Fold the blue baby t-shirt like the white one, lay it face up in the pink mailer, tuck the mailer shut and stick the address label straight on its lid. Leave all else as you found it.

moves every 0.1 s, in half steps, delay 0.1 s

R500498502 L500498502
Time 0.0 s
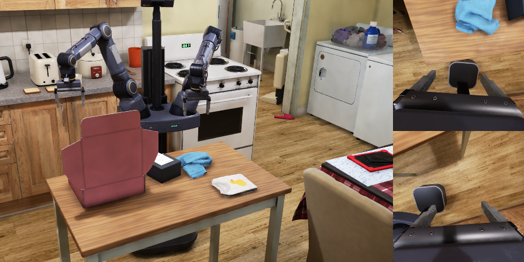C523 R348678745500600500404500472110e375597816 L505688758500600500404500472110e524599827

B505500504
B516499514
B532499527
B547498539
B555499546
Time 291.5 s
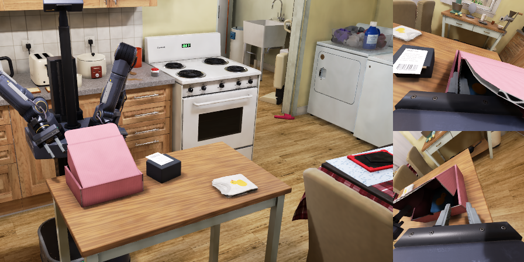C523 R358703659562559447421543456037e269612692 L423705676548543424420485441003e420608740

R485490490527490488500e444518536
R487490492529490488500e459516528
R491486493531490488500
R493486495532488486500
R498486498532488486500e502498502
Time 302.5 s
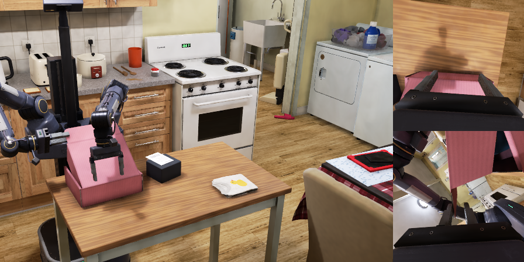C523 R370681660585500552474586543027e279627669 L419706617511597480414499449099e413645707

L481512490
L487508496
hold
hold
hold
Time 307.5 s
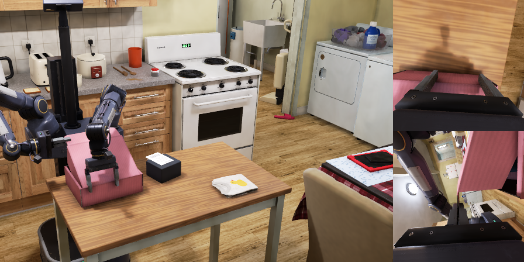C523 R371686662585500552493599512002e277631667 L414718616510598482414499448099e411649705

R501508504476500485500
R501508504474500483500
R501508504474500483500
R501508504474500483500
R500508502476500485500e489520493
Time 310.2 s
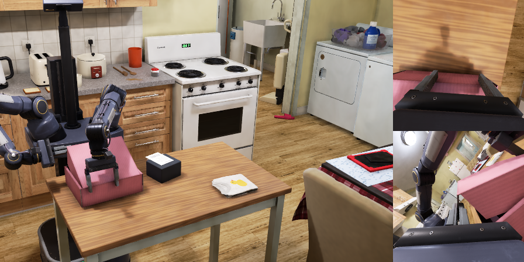C523 R371695660585500552536573442011e271644662 L414718616510598482415499448099e411649705

R502500500
hold
R502500500500502500500
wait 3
R502502500498502502500
R502504498497504504504
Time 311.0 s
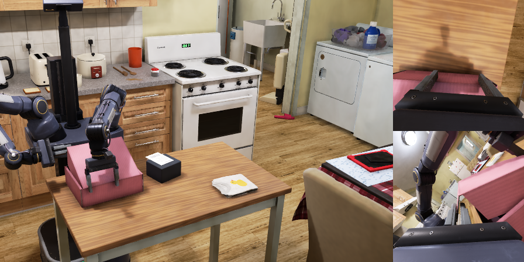C523 R371695660585500552536573442009e271644662 L414718616510598482415499448099e411649705

R502504498497506506500
R502502498497508506500
R504504497497510508500
R502504498497508508500 L499500504
R501504496495508509500
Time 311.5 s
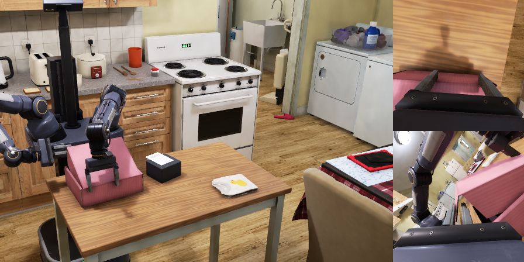C523 R372695660588505548530573439013e271641664 L414718616510598482415499448099e411649705

R501504496495510509500
R501502496493512511500
R501502496493514511503e492478517
R502502498491514511500
R502502498491514511505
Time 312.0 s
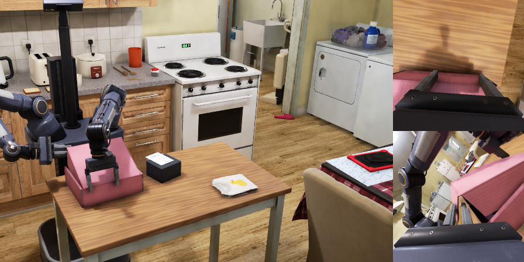C523 R372696659590513541519573434014e270636667 L414718616510598482415499448099e411649705

R501502496490514513500
R499502496490516513500 L499500504
R500502498490518513500
R500504498490518513503
R500504498488516514500
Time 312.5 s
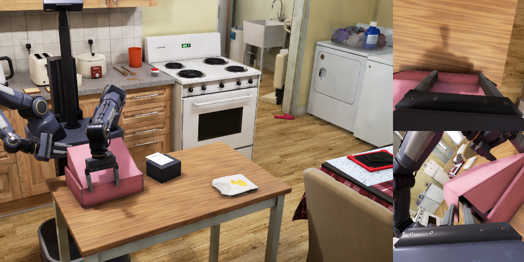C523 R372697659593526528503568427019e269628674 L414718616510598482415499448099e411649705

R500502498488518514500
R499502496488518514500
R497502496488518514504
R497504496490516513500e497482523
R497504496489516511503
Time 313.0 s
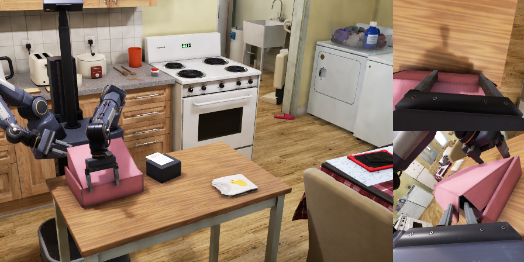C523 R371697658592538512485560422027e269620681 L414718616510598482415499448099e411649705

R499502496491516509500
R499502496491514509500
R499502496491512509500
R497504496491512509506
R497504496493510505500
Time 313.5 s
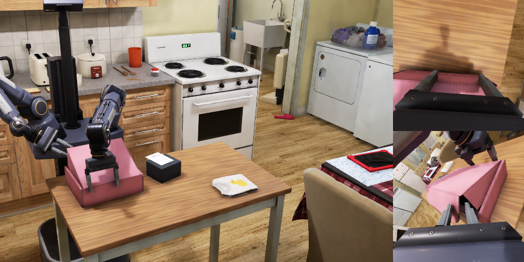C523 R371698657589546498471552420030e269616685 L414718616510598482415499448099e411649705

R497504496492506503503
R499504496494504501500
R499502496496502499503
R499502496496500497500
R500502498496500497503
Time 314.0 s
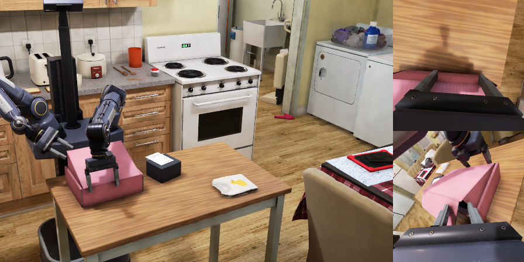C523 R370699656587548492466548419043e267617686 L414718616510598482415499448099e411649705

R502502498
R502504498498502498500
R502504498496500499500
R500502500496500499504
R500500500
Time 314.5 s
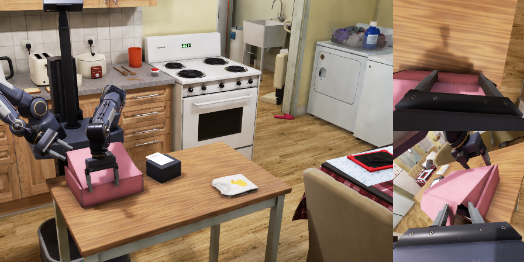C523 R370700655589546491468546417046e264621684 L414718616510598482415499448099e411649705

R500500500
R500500500498500500500
hold
hold
R499502506502500500500
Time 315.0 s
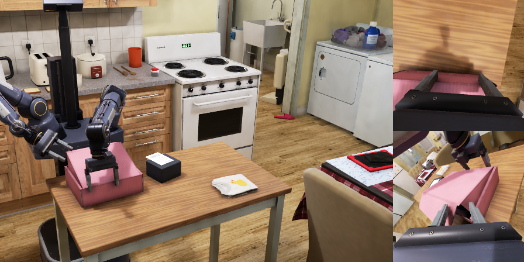C523 R370700655589545490468545417051e264622684 L414718616510598482415499448099e411649705

R495506511504498499500
R492508515506496497500
R492508517508496497500
R492508517508496499500
R492508519508496499497
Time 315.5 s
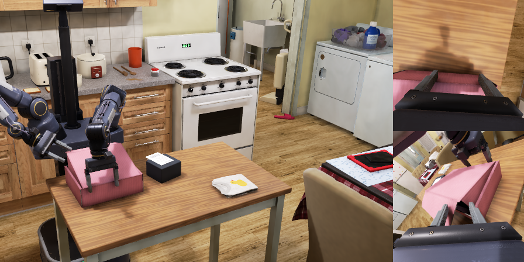C523 R368702657590544494471550418050e263622683 L414718616510598482415499448099e411649705

R492508517510494497500
R494506517512494496496
R496504517514492496500
R498504516517490494500
R498504514519488493500
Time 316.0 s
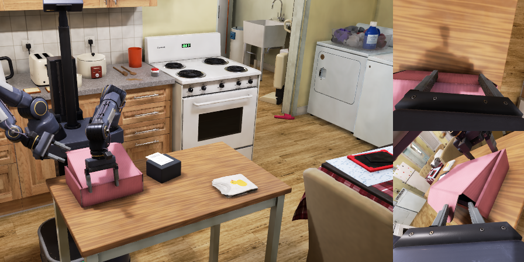C523 R366704661591541504477559422047e264622682 L414718616510598482414499448099e411649705

R500504514521488493496
R500502514521488493500
R502502514523488493496e503526473
R502500512523488493500
R502498512523488493496
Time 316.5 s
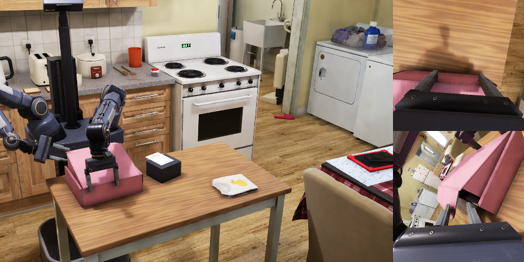C523 R366705664592532521489574434039e266627677 L414718616510598482414499448099e411649705

R502498512521488493500
R502496512521488493496
R502496512521488493500
R501496510521488493496
R501496508521488493500
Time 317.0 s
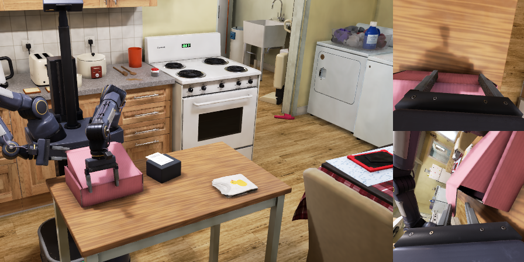C523 R367704666591520536501586450027e268633671 L414718616510598482414499448099e411649705

R501496508521488493495
R501496508519490493500
R501496506519490493496
R501496504517490494500
R501496504515492494496
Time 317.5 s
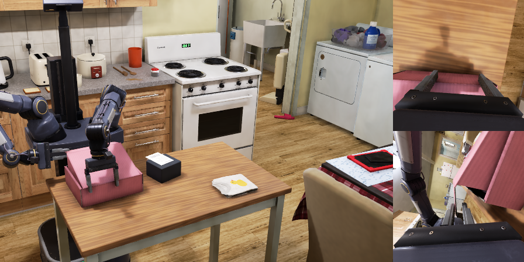C523 R366704667588507548511594467018e270640665 L414718616510598482414499448099e411649705

R501492506512494496500
R499490506508496499496e497512496
R499488504504498499500e496504501
R501488504502500500500
R501490504
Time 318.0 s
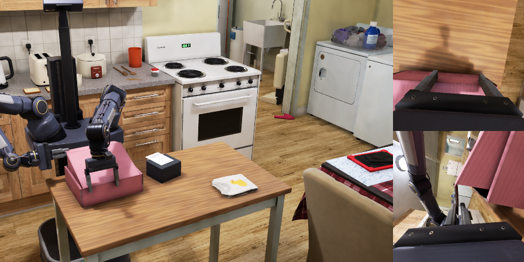C523 R366702667586500551515596475009e270643663 L414718616510598482414499448099e411649705

hold
hold
R500498502500500500497
hold
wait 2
R503500504500500500497
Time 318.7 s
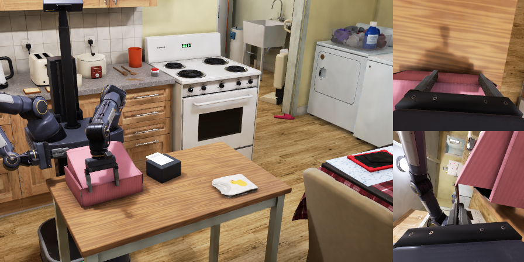C523 R366701668586500551515596476003e270642664 L414718616510598482414499448099e411649705

hold
hold
R500498502498500502506
hold
hold
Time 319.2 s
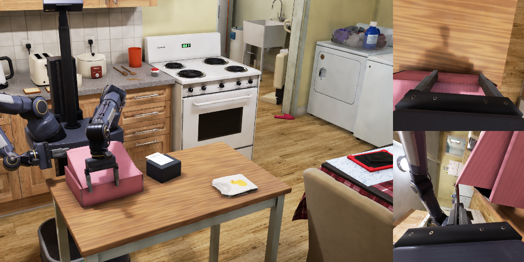C523 R366701668586500551515596476002e270643663 L414718616510598482414499448099e411649705

hold
hold
hold
hold
R502500502496500499500
R502502500491500495500
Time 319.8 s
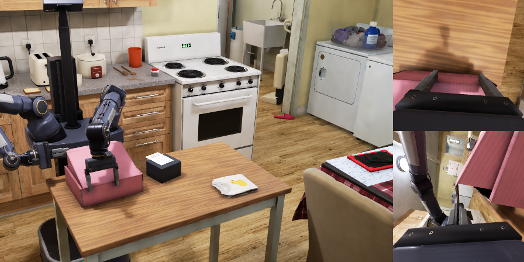C523 R366701668586500551515596475002e270642664 L414718616510598482415499448099e411649705

R502502500487500492500
R502500500485500492500
R504500497483500492500
R504500497483500490500
R504502497480500488500
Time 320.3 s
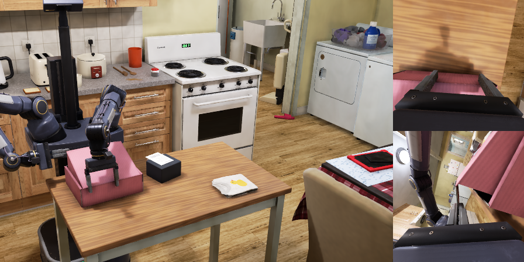C523 R367701667586500552521591464002e270644663 L414718616510598482415499448099e411649705

R505502495480500488500
R505500495478500489500e494516497
R505500495478500487500
R505502493476500487500
R507502493476500487500
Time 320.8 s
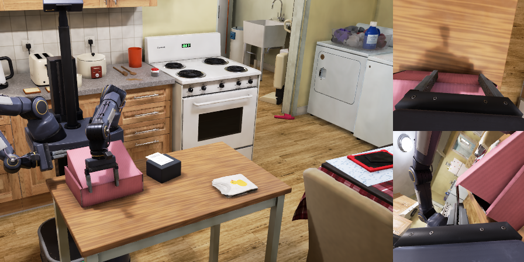C523 R368702665586500552531580449002e268647662 L414718616510598482415499448099e411649705

R507502493474500485500
R507502493474500485500
R507504493474500485500
R507504493476500485500
R507504493474500485500e511504492
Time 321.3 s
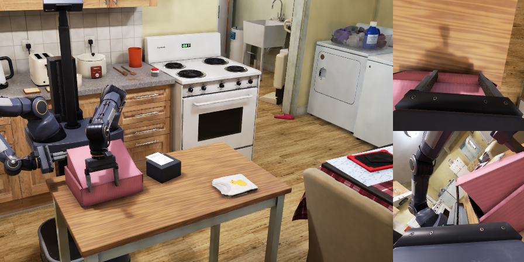C523 R369703663585500552541563434002e268651661 L414718616510598482415499448099e411649705

R507504491474502485500e515502492
R507504493476502487500e507506495
R507504493478502487500
R507504493478500489500e505506495
R507504493478500489500e513496494
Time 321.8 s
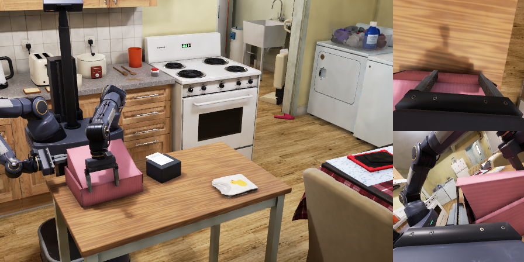C523 R371705660585500552547543423002e270653660 L414718616510598482415499448099e411649705

R505506493480502488500e511500494
R505506495481502490500
R505504495483500490500
R505504495483500492500e507504495
R505504495485502494500e510496497
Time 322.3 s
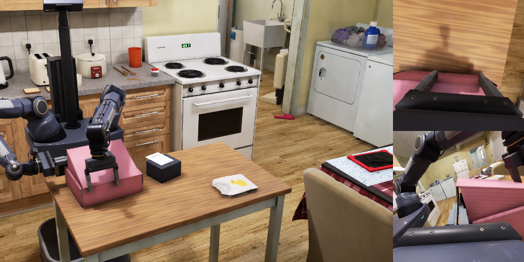C523 R372706658585499552551525418002e272654658 L414718616510598482415499448099e411649705

R504504497487502496500
R502502500492502497500e512498496
hold
hold
hold
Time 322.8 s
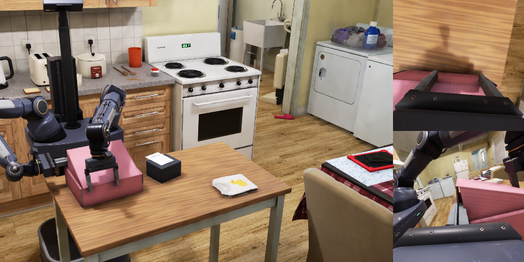C523 R372707657585500552551518416002e274653658 L414718616510598482415499448099e411649705

hold
R502498502496502501500
R502498500494504499500
R502500500494506497500
R502500498491508495500
R504500497491508495500
R504498497493508495500
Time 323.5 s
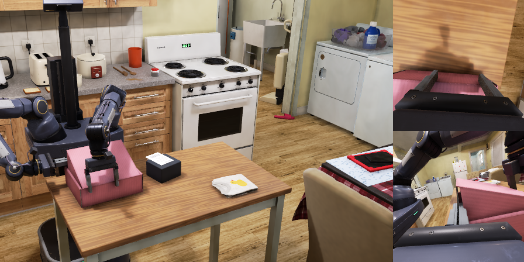C523 R373707657587500550549513414003e273653658 L414718616510598482415499448099e411649705

R502498500
hold
hold
hold
R500502500496504497500
R500504500
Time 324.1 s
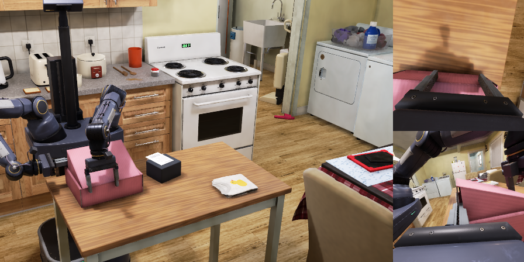C523 R373707657588500548548511413003e272654658 L414718616510598482414499448099e411649705

R500506502496504497500
R500506502496504497500
R500508502493504495500
R500506500
R502506500495502495500
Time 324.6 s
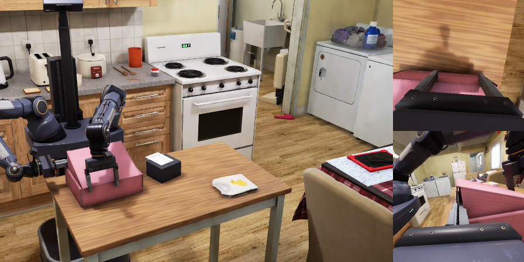C523 R373709657588500548548507413003e272655658 L414718616510598482414499448099e411649705

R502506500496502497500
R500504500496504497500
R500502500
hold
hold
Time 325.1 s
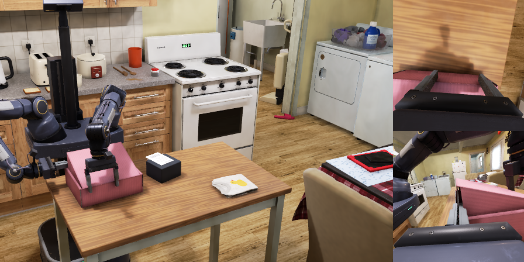C523 R373711657588500548548504412003e272657658 L414718616510598482414499448099e411649705

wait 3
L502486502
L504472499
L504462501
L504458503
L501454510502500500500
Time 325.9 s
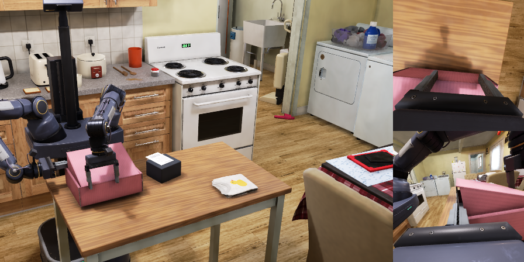C523 R373710657588500548548503412003e272657658 L415712616510598482414499448099e411649705

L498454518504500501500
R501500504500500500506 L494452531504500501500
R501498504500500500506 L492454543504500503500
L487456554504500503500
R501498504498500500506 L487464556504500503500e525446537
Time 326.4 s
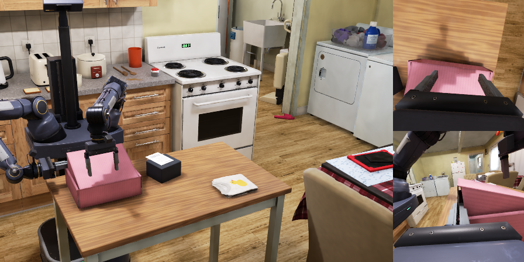C523 R373711657588499547547504412003e271657658 L413701622508599485414500449099e412640708

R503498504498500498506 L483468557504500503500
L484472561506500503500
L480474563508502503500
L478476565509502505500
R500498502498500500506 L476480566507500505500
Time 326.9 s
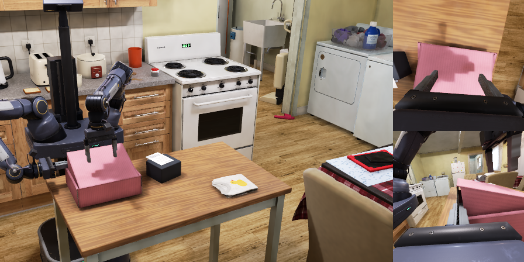C523 R373710657588499547547504412003e271657658 L409694637506599490414500449099e417626719

L478484563506500503500
L478490559506500503500
L479494555507500505500
R500500502500500500506 L479500553507500505500
L482506549
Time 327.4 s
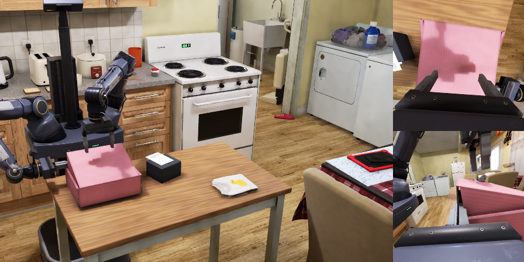C523 R373710657588499547547504412002e271657658 L404691652502600496414500449099e419616729

L481512543504500501500
L483514539504500503500
L485514536504500503500
L488514530
L492508519502500502500
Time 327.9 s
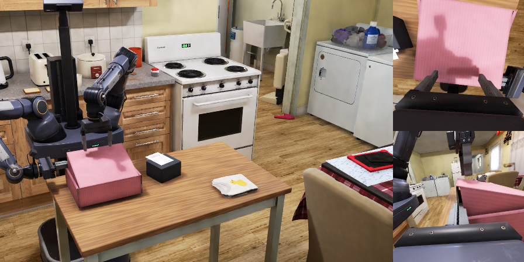C523 R373710657588499547547504412002e272657658 L399694662500600499414500449099e420612734

hold
hold
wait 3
L500500502
L500504502e507506495
L501506504
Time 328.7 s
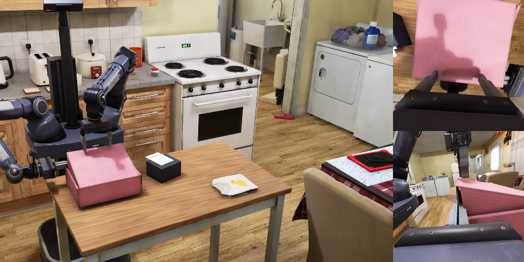C523 R373711657588499547547504412002e272657658 L398695663500600500414500449099e421612734

L501506504
L499504504
L500504502
L500506502
L500506502500500498500
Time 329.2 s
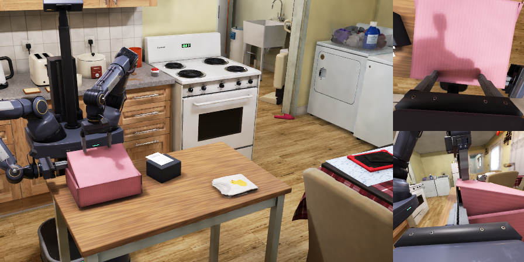C523 R373711657588499547547504412002e272657658 L398697663500600500414500449099e422613734

R500498502500500500500 L500498502500500500500
L501498504
hold
hold
hold
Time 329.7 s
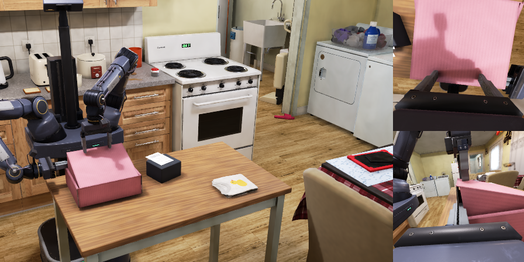C523 R373710657588499547547505412002e272657658 L398697663500600500414500449099e421613734

hold
R500498502498500500510
R500498502498500500506 L499500504
L499502504
R501500504 L499504504
L501504504
R499498506 L501504504498500500500
